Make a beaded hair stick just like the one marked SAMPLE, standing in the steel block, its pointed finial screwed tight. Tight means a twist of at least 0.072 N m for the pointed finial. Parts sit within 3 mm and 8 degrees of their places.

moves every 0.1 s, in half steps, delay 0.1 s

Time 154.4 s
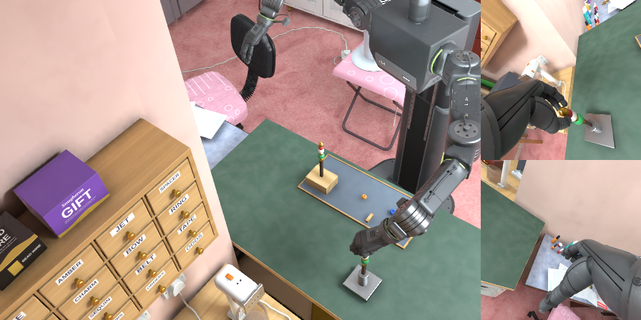C549 R476775614500600500415500447081t513490603i518589604m503590605r489590602l476588586e532735693 L539801421500600500600500491021t513477604i520443605m505443605r492467551l482467546e611757472

L504498502500458500500r500499503
L503500503500418500500r500500502l500500501e580468488
L503500506500386500500
L500500508500370503500l500500501
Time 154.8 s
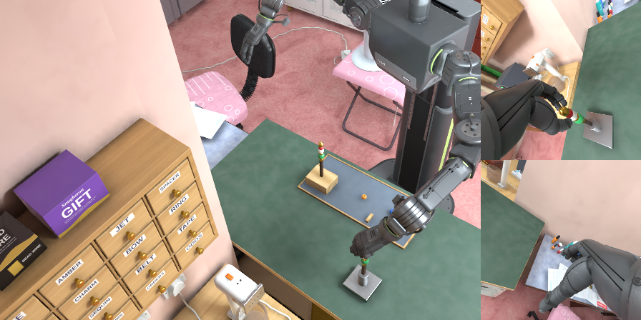C549 R475775614500600500415500447081t513490603i518589604m503590605r489590602l476588586e532735693 L539801420502600500599498510022t513478604i520443605m506443605r492466554l482467548e617755471

L498500507498362504500l500500502
L496498504498360504500
L496496501497358503500
L499494499496356501500
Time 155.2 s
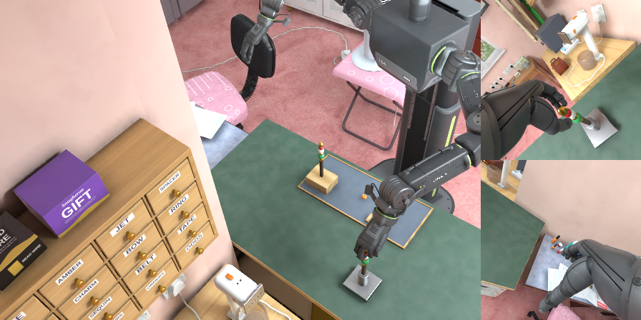C549 R476775614500600500415500447081t513490603i518589604m503590605r489590602l476588586e531735693 L539801422501600501565498576022t513478604i520443605m506443605r492466555l482468550e622747471

L501496499496354498500
L500496500496358498500i500501500e364506543
L498496504499394499500t500496500i500504500m500504500
L498498507499440499500
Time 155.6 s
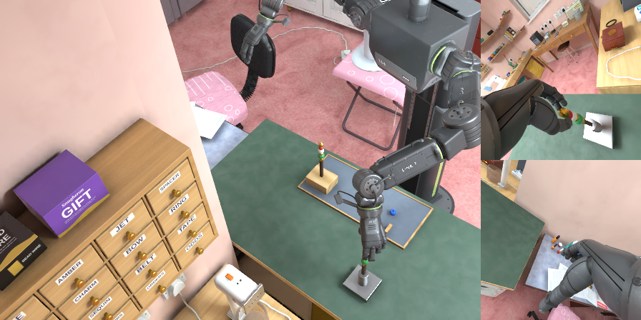C549 R476775614500600500415500447081t513490603i518589604m503590605r489590602l476588586e531735693 L539801421500600501489499599022t513478604i520443605m506443605r492466555l482467550e606745475

Li500505500
L504500504499498499500t500497500m500504500
L506498500500532500500t500494498i499503499m499503499
L506498500500568500500t500501500i500501500m500500501
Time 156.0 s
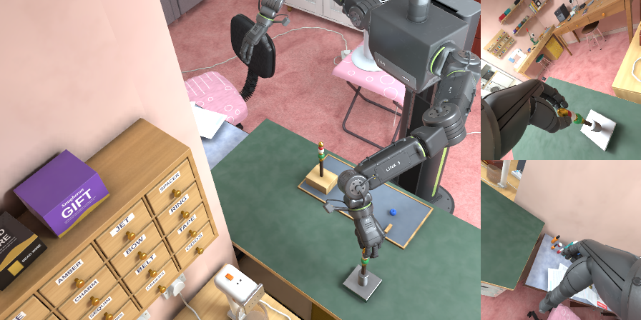C549 R475775614500600500415500447081t513490603i518589604m503590605r489590602l476588586e532735694 L539801421500600500464500593013t513474604i520448605m506447605r492466555l482467550e598745478

L506498500500598500500t500496499i499502499m500502499
L507498502500610500500t501484495i499508498m500508497r499500499l501499498e597496472
L507498502501616501500t503471487i497515494m499514493r500500497
L504498502501618501500t504470484i497516493m499515492
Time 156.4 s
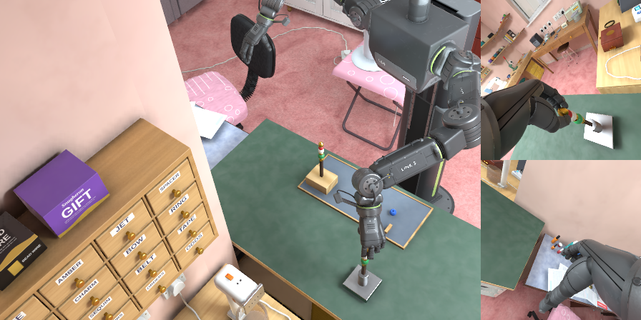C549 R476775614500600500415500447081t513490603i518589604m503590605r489590602l476588586e532735694 L539801421501600500509500600009t513471604i520450605m505449605r492466555l482467550e611744473

L504498502501618501500t503474487i497516494m499514494l500500498
L504498502500618503500t501478490i498513495m500511495r500500498l500500498
L504498499500616503500t500481492i499512496m499509496r500500498
L504498499500616503500t498485494i499510496m500506497r500500498l500500498
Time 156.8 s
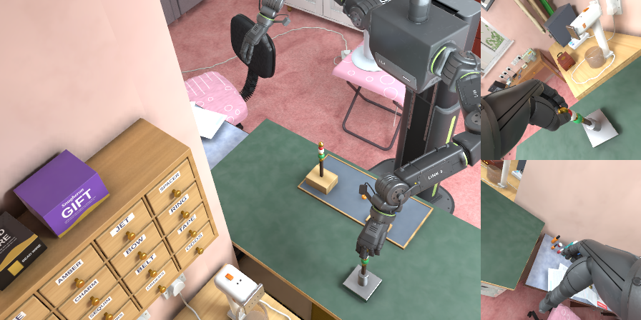C549 R476775614500600500415500447081t513490603i518589604m503590605r489590602l476588586e532735693 L539801422502600501569499572006t515469604i519450605m505451604r492466552l482467547e623748471

L503498497500616503500t497490497i500507498m500503499r500500498
L503496497500616503500t497494498i499505499m501502500
L501498501501590504500t500497499i500502500m500501500r499500500
Lt502499499i499499500r500500501l500500501
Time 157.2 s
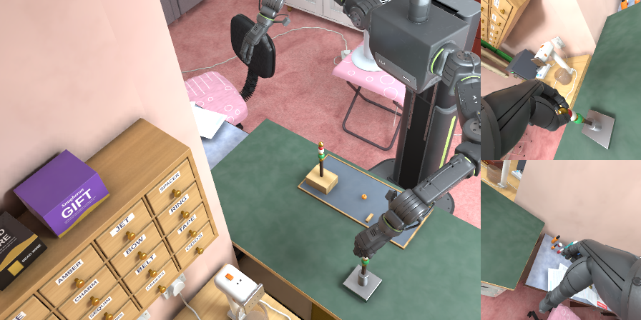C549 R476775614500600500415500447081t513490603i518589604m503590605r489590602l476588586e532735693 L540801421502600500599498515008t513471604i520450605m505450605r492466549l482467545e618755470

L501498504500488503500t502500500i500499500m499500499e516490499
L504498504499430499500t501500499i500498499m500499499
L504498504500388500500t500501500i500498500m500498500
L504500507500368503500t500503500i500495500m500496500
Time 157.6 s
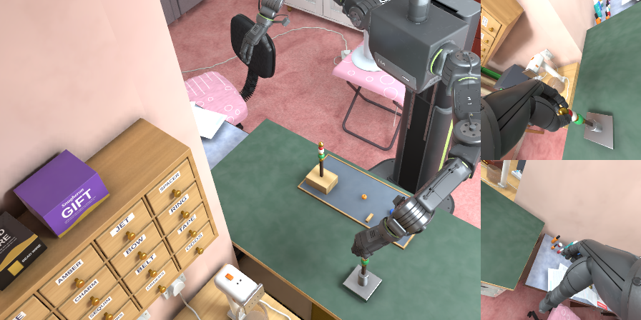C549 R475775614500600500415500447081t513490603i518589604m503590605r489590602l476588586e531735694 L539801420501600500600499508011t515472604i520448606m504449605r492466550l482467546e617755471

L498498507498362504500t499506500i500495500m500494500r500500502l500500501
L497498506497360503500t498505500i500497500m501494500
L496496501497358503500m501497501l500500501
L497496500496356501500t499501501m501500501r500500502l500500501
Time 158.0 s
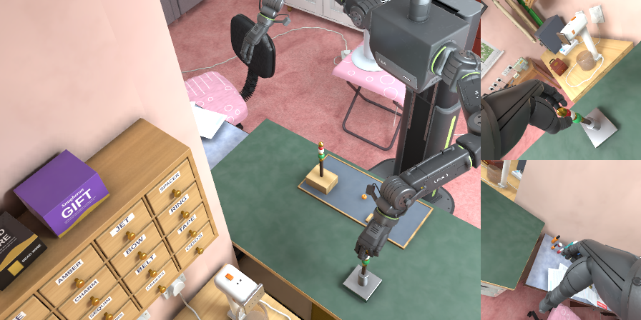C549 R476775614500600500415500447081t513490603i518589604m503590605r489590602l476588586e531735693 L540801422501600502566498575020t514477604i520443605m504444604r492466552l482467547e622747471

L499496499496356501500r499500503l501501503e383484531
L501496499496358498500i500502500
L501494501496390498500t500495500i500505500m500505500
L501496504497436497500t500494500i500506500m500506500r500500501l500500501
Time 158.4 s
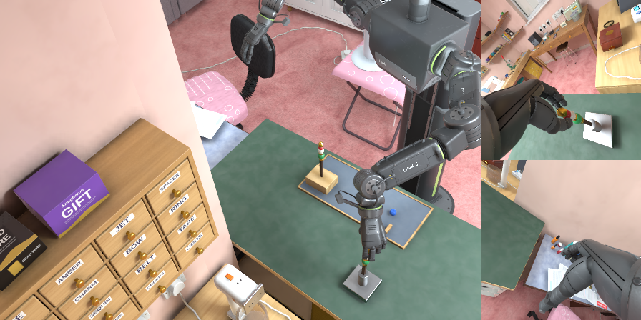C549 R476775614500600500415500447081t513490603i518589604m503590605r489590602l476588586e531735693 L539801421499600501491499600021t513478605i520444605m505443605r492467555l482467549e607744475

hold
L503500503500496497500t500492498i499504499m500504498
L504498502500528500500t501487496i499506498m500506497r500500497l500500498
L504498502500564500500t500493498i499503499m500503499l501500498
